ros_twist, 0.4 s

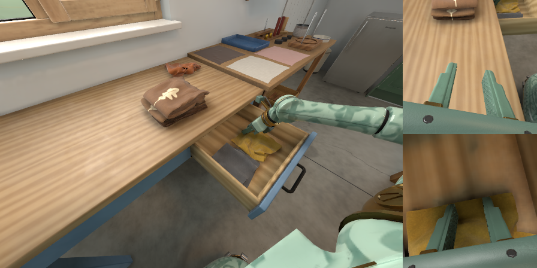R 553 -415 668, 48 15 -87, 28 -96 -2, 34. L 532 292 979, 22 -81 -54, -97 -12 -21, 35. Base. Head -26 49. Camera 258 -34 1126, 60 -29 -75, -43 -90 0

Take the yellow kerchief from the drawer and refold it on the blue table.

right_twist: {linear: {x: 0.005, y: 0.000, z: -0.009}, angular: {x: 0.00, y: 0.00, z: 0.00}}
right_gripper: {position: 0.034}
left_twist: {linear: {x: 0.000, y: 0.000, z: 0.000}, angular: {x: 0.00, y: 0.00, z: 0.00}}
left_gripper: {position: 0.035}
cmd_vel: {linear: {x: 0.000, y: 0.000}, angular: {z: 0.000}}
head: {pan: 0.00, tilt: 0.00}
